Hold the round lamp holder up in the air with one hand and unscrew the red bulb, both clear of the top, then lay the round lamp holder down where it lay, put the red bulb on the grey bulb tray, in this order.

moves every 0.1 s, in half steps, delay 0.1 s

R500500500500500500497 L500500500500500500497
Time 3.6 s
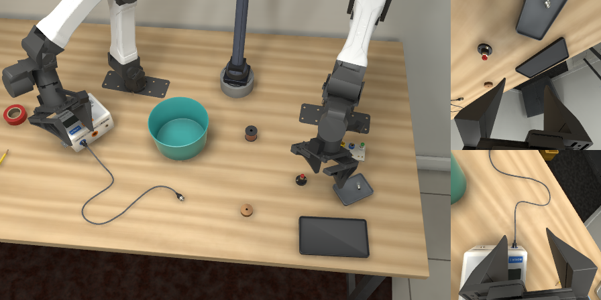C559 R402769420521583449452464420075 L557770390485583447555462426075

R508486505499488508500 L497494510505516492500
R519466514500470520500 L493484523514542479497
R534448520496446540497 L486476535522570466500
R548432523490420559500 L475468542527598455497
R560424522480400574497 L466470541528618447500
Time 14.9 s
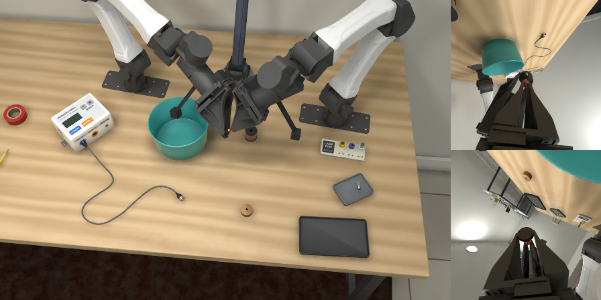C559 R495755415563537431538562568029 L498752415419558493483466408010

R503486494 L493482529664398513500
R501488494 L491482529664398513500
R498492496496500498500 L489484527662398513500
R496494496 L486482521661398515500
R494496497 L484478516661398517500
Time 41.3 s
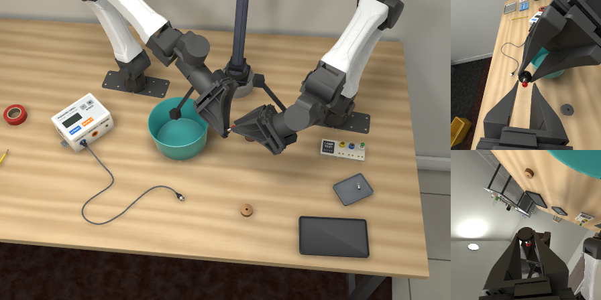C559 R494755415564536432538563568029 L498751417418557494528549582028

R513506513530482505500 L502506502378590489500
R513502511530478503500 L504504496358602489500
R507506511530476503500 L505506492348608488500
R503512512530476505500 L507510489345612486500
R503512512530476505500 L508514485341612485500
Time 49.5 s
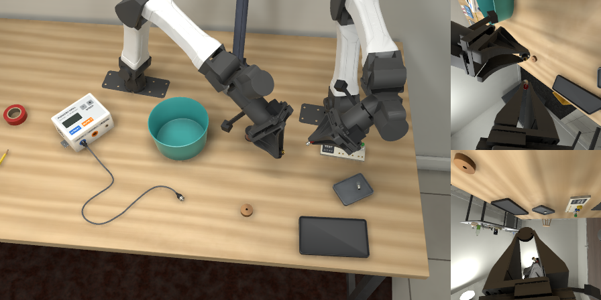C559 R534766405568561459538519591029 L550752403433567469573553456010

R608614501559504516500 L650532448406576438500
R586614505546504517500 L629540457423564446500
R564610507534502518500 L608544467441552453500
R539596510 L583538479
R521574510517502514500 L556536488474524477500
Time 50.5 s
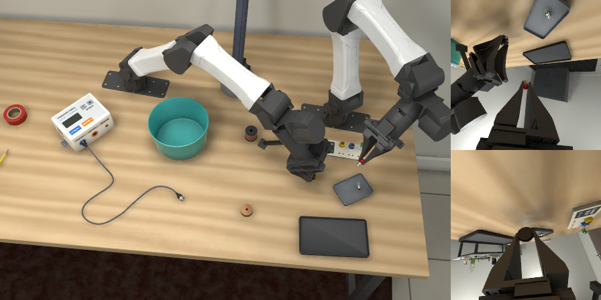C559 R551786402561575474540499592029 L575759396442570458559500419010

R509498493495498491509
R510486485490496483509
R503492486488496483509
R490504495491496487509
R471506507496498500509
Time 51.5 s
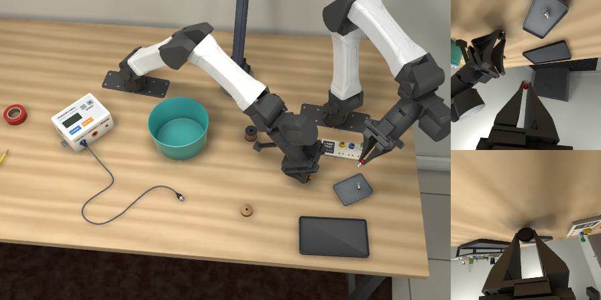C559 R547792403561575474538501592029 L575759396442570458559500419010

R429558521515502534509
R432560519513504532509
R440556516511504529500
hold
hold
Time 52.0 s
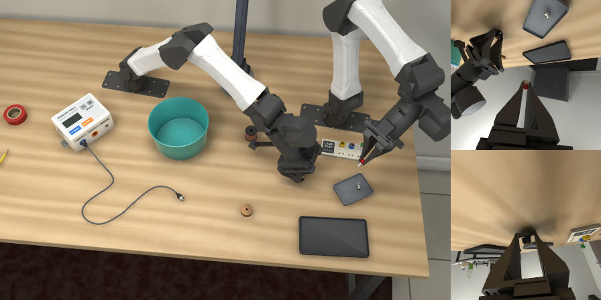C559 R544794405556579476538501592029 L575759396442570458559500419010

R473530507505502513515
R490514503501500506500
R501512512504498502500
R499506510 L508514499
R500474504502498500500 L511524491496498496500
R500440502500498496500 L516540484491496493500
R491420511503500494500 L516574480
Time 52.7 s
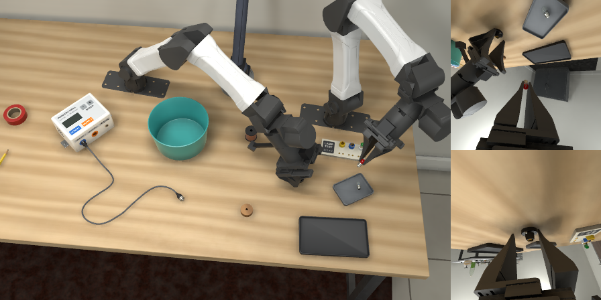C559 R543793404556579475539502592044 L575760395442570458559499419010

R482398522503500488500 L514602479494494495500
R473364529496500477500 L512616481
R464334536490500465531 L512618485496496498500
R442334550486500458500 L509610491498496498500
R432350555483500456500 L506596499500498498500
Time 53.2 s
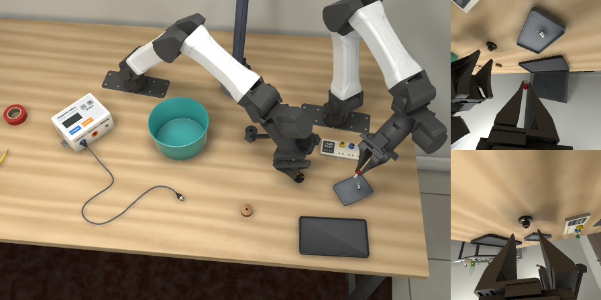C559 R539780408559576475539500592056 L575776395442569457560500420010

R426380555484500458500 L504574504502498500500
R424410552488500465500 L501554506502498500500
R433436547491500471500 L504536504
R444456538 L504524502
R463470526496500483500
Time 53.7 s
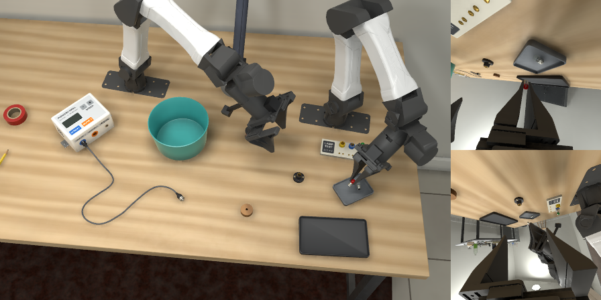C559 R525763418571563470539500592075 L575786396442570458560502420010

R478478516
R491484505
hold
hold
L504520498502498498500
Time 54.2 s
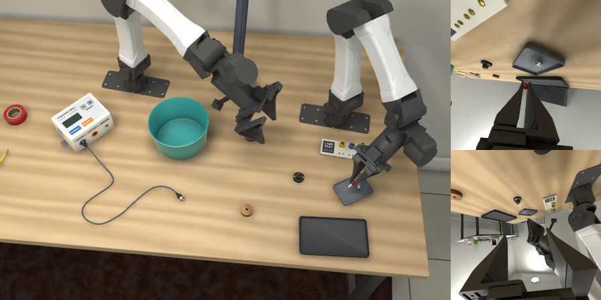C559 R522761420574560469539499592075 L575787396442570458560501420010

L505532492503498494500
L505546490
L503556488505500492500
L501556492
L498552496505500494500
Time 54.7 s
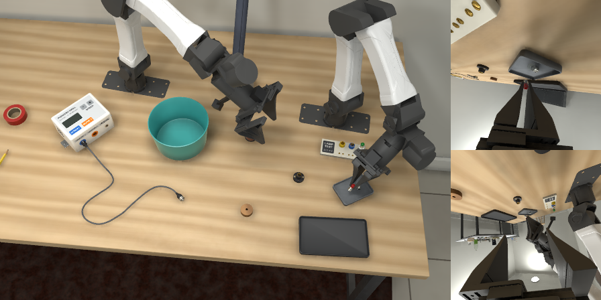C559 R522761420574560469539499592075 L575792395443571459560501420010

L500542498505500494500
L500534502504500496500
hold
hold
hold
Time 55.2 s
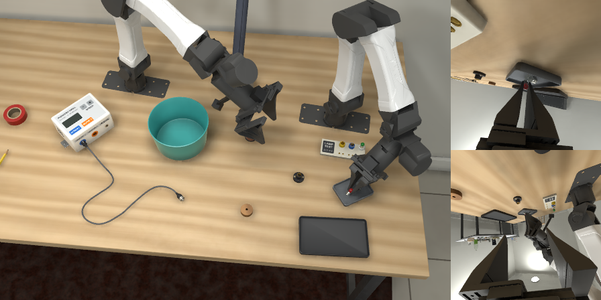C559 R522761420574560469539499592075 L575795394443571459559501420010

hold
L499522508506500497512
hold
L499518508
hold
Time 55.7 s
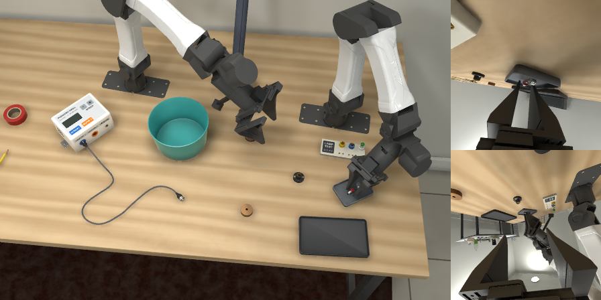C559 R522761420574560469539499592075 L575795394443571459559500419022

L499512510506500499500
L501488512
L500458516504500502500
L494426521503502506500
L486394521501504510540
L484362514493504513540
L480348514490504519540
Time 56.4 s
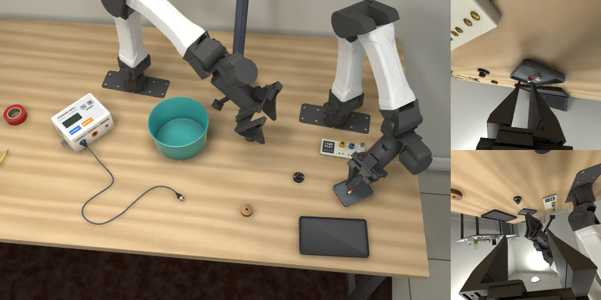C559 R522761420574560469539499592075 L575789395443571460559502419037

L480354518488504523527
L482366520486504523500
L488388515484502518500
L495410512485502512500
L497434506487500509500
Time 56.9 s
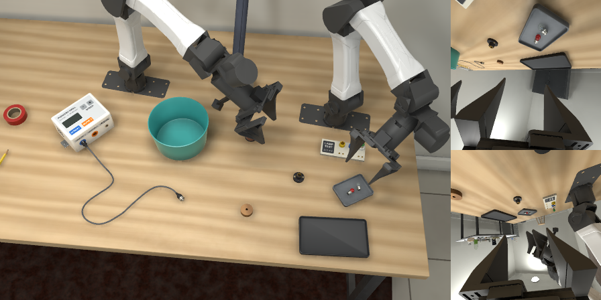C559 R522761420574560469539499592075 L575768395438564454559499419075

hold
hold
hold
hold
hold
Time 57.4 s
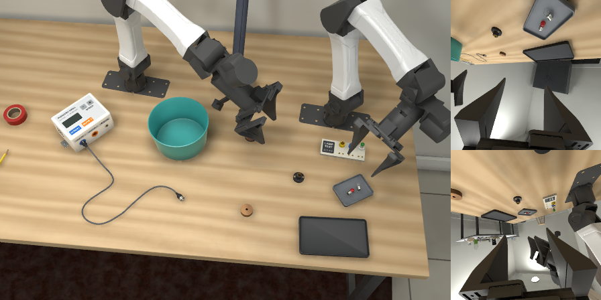C559 R522761420574560469539499592075 L574763396436561453559499419075

hold
hold
hold
hold
hold
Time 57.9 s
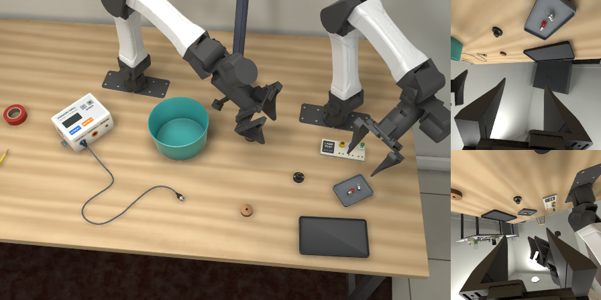C559 R522761420574560469539499592075 L574763396436561453559500419075

hold
hold
hold
hold
hold
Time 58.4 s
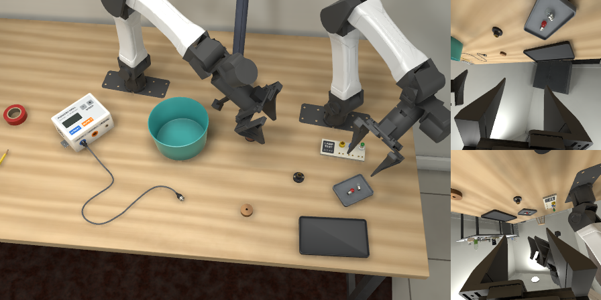C559 R522761420574560469539499592075 L574763396436561453559500419075

done
